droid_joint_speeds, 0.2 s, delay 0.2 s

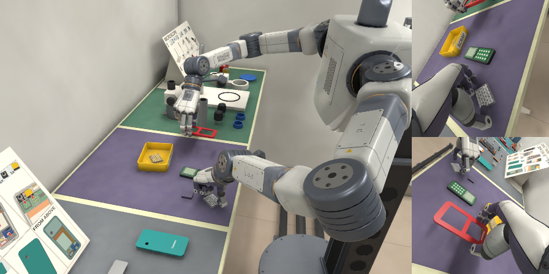R joints 67 44 -78 98 90 -54 -29, 531 -100 92, 0 0 -100, 25 97 0, 45, tips 16 15 124, 24 76 125, 6 76 126, -10 43 56, -22 41 51. L joints 71 61 -104 118 53 -32 20, 440 169 13, -1 0 -100, -62 78 0, 32, tips 16 -14 108, 16 -79 109, 6 -43 74, -10 -40 66, -21 -39 60. Torso joints 699. Base. Camera 435 896 665, 4 -85 -52, -100 -6 2

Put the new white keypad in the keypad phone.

[0.00, 0.00, 0.00, 0.00, 0.00, 0.00, 0.00, 0.68, 0.000, 0.000, 0.000, 0.000, 0.000, 0.000, 0.000, 0.000, 0.000, 0.000, 0.000, 0.000, 0.000, 0.000, 0.000, -0.02, -0.01, 0.00, -0.02, -0.02, 0.02, 0.01, 0.67, 0.000, 0.000, 0.000, 0.000, 0.000, 0.000, 0.000, 0.000, 0.000, 0.000, 0.000, 0.000, 0.000, 0.000, 0.000, 0.000, 0.000, 0.000, 0.00]
